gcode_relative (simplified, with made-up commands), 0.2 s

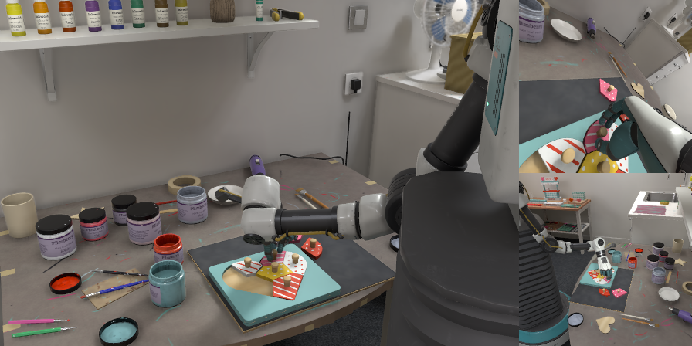R 425 -393 45, 0 0 -100, -16 -99 0, 25, tips 14 26 125, 24 65 126, 7 66 125, -10 40 63, -22 39 57. Base. Camera 179 563 675, 26 -88 -40, -96 -28 -1

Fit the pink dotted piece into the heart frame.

G91 G1 X0.0 Y0.0 Z0.0 A0.0 B0.0 C0.0 S26.9
M100 (thumb) 0.5 1.2 0.0
M100 (index) -0.5 -0.9 -0.5
M100 (ring) 0.0 -0.1 1.5
M100 (little) 0.8 0.0 1.2
